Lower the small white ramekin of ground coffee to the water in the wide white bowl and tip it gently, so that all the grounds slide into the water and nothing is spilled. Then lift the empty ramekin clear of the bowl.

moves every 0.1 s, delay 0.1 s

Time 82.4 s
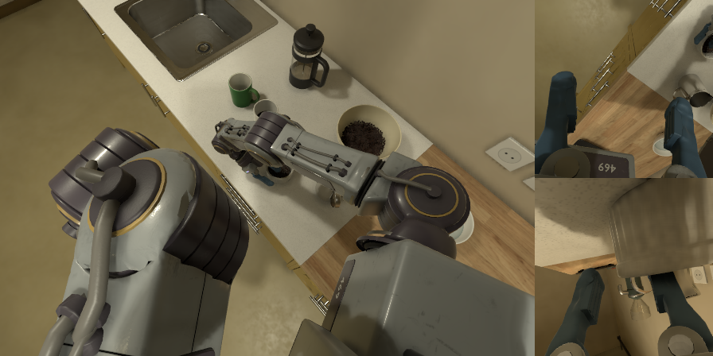C569 R504687320575556464544500590035e500608308 L471590263500600500545500589072e481532203

hold
R500501500500500500465
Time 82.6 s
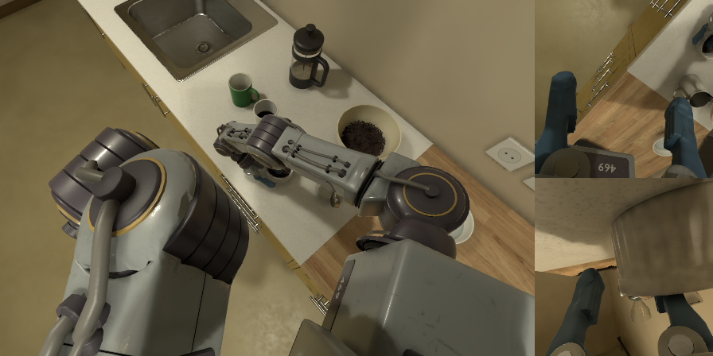C569 R504688320575556464544500590035e500609308 L471590263500600500545500589072e481532203

hold
hold
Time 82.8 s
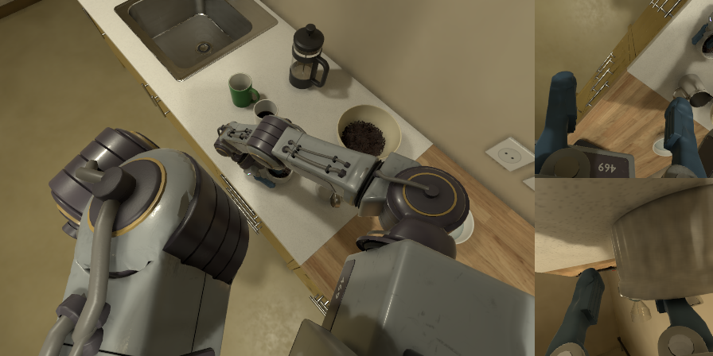C569 R504688320575556464544500590034e500609308 L471590263500600500545500589072e481532203

hold
hold
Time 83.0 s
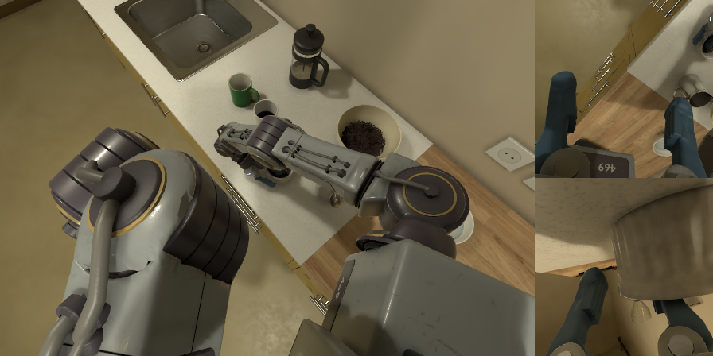C569 R504688320575556464544500590021e500609308 L471590263500600500545500589072e481532203

hold
hold
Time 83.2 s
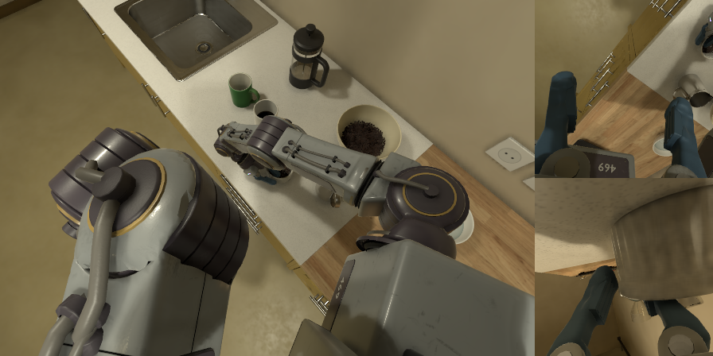C569 R504688320575556464544500590005e500609308 L471590263500600500545500589072e481532203

hold
hold
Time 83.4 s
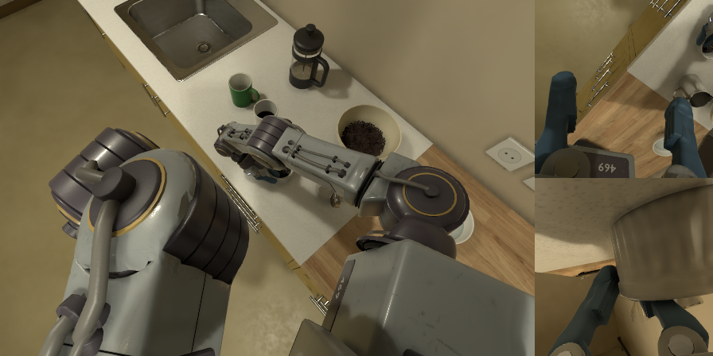C569 R504688320575556464544500590004e500609308 L471590263500600500545500589072e481532203

hold
hold
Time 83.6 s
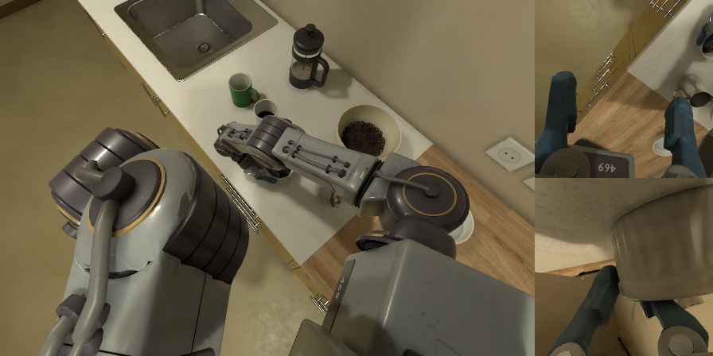C569 R504688320575556464544500590004e500609308 L471590263500600500545500589072e481532203

hold
R500488500
R500475500
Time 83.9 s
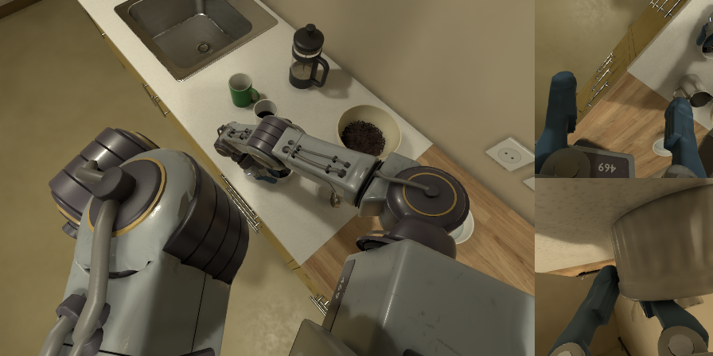C569 R504688320575556464544500590004e500608308 L471590263500600500545500589072e481532203

R500458500
R500445500
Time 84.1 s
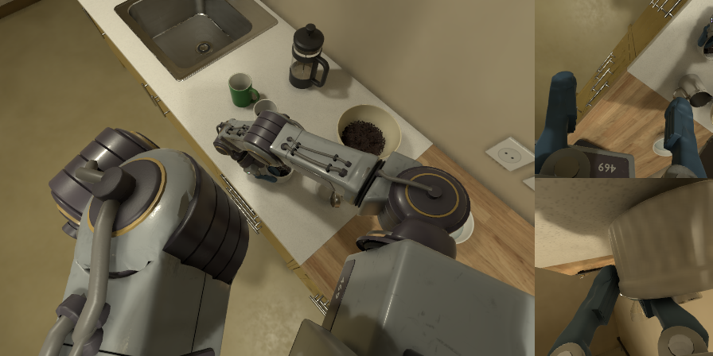C569 R504683320574556464544500590004e498601308 L471590263500600500545500589072e481532203

R499435500
R500429500
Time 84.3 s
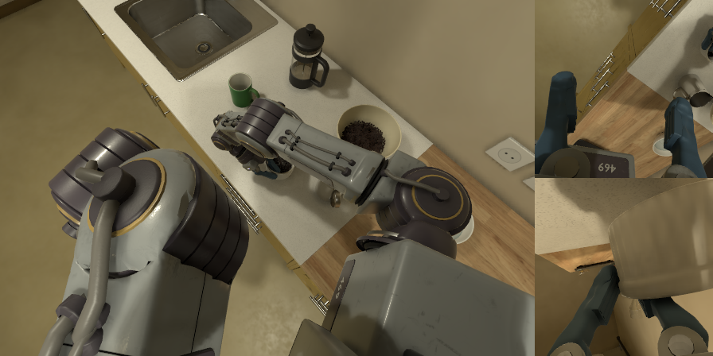C569 R504674320574557464544500590004e495591308 L471590263500600500545500589072e481532203

R500427500
R501427500
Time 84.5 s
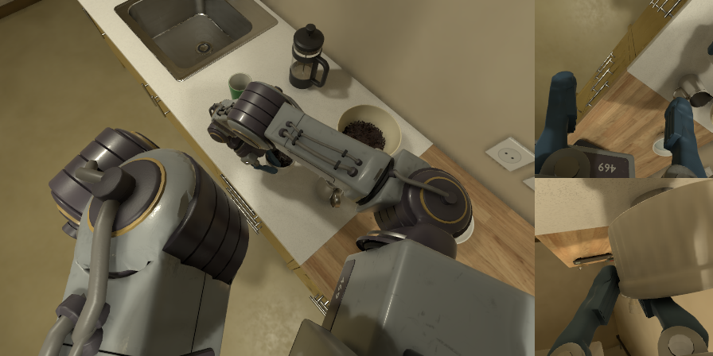C569 R504662320574557464543500590004e494580306 L471590263500600500545500589072e481532203

R500432500
R500439500
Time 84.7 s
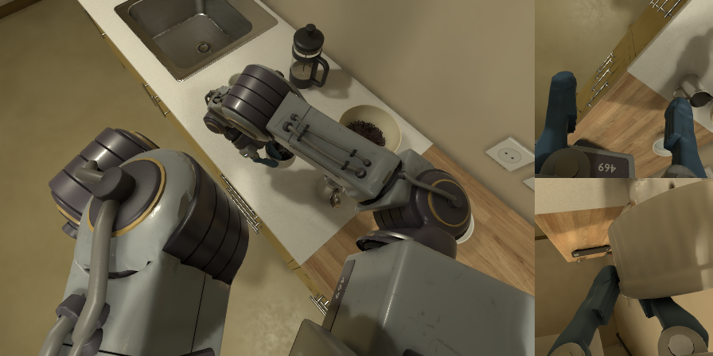C569 R504652320574557464544500590004e495571304 L471590263500600500545500589072e481532203

R500450500
R501461500
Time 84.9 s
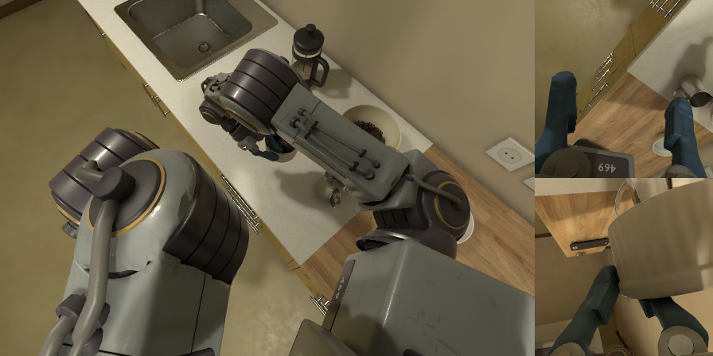C569 R504643320574557464544500590004e496564302 L471590263500600500545500589072e481532203

R501475500
hold
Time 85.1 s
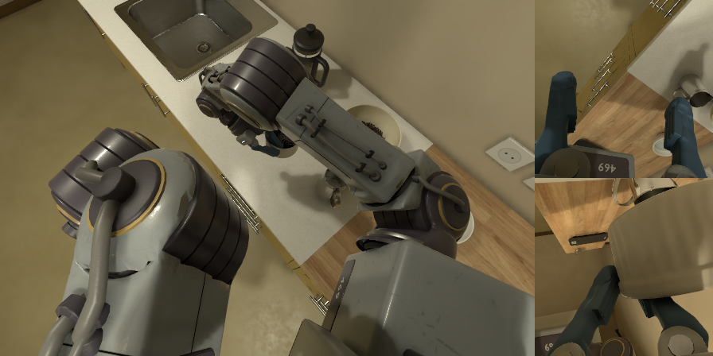C569 R504638320574556464544500590004e497561301 L471590263500600500545500589072e481532203

hold
hold
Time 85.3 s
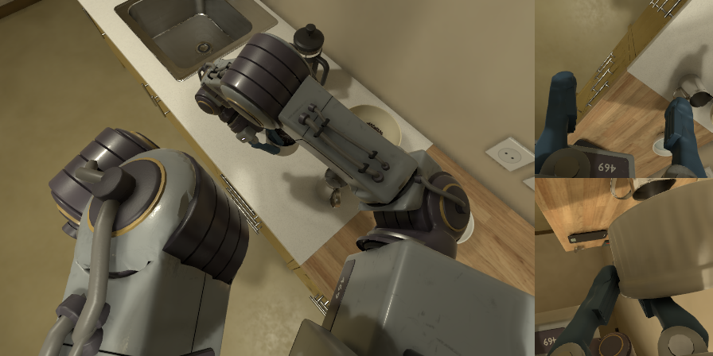C569 R504637320574556464544501590004e497560301 L471590263500600500545500589072e481532203

hold
hold
B498500497
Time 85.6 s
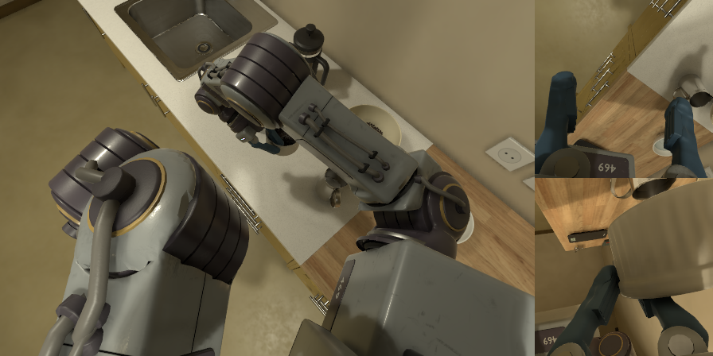C569 R504637320574556464544501590004e497560301 L471590263500600500545500589072e481532203

B492499488
B485499475
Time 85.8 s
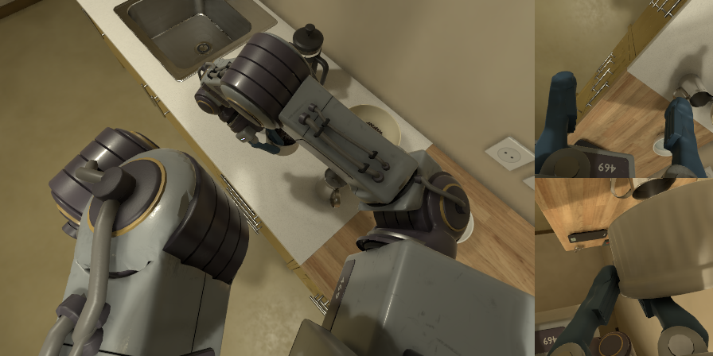C569 R506637320574556463544501590004e499560301 L472590264500600500546500589072e482532203

B477499461
B469499449
